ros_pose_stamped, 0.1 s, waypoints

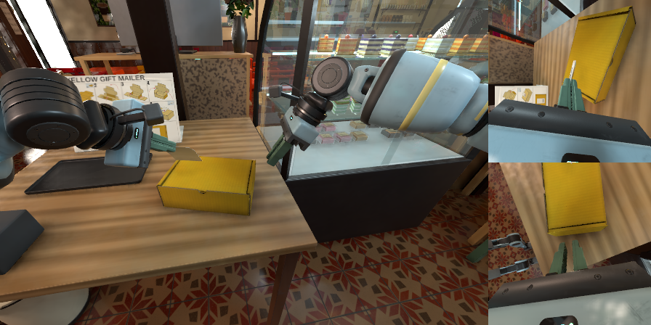R 631 -112 148, 5 49 -87, 99 -12 -1, 12. L 626 127 196, 68 -37 -63, -64 11 -76, 0. Base. Camera 245 -8 402, 82 -7 -56, -9 -100 0
right_pose: {position: {x: 0.6311, y: -0.1123, z: 0.1479}, orientation: {x: -0.725, y: -0.639, z: -0.189, w: 0.175}}
right_gripper: {position: 0.0122}
left_pose: {position: {x: 0.6263, y: 0.1272, z: 0.1957}, orientation: {x: -0.540, y: 0.724, z: -0.391, w: 0.179}}
left_gripper: {position: 0.0001}
base: {forward: 0.0000, left: 0.0000, turn_left: 0.000}

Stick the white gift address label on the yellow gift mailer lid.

right_pose: {position: {x: 0.6872, y: -0.0784, z: 0.1513}, orientation: {x: -0.752, y: -0.607, z: -0.200, w: 0.162}}
left_pose: {position: {x: 0.6637, y: 0.0351, z: 0.1807}, orientation: {x: -0.522, y: 0.736, z: -0.398, w: 0.168}}
left_gripper: {position: 0.0000}
base: {forward: -0.0002, left: -0.0008, turn_left: 0.001}
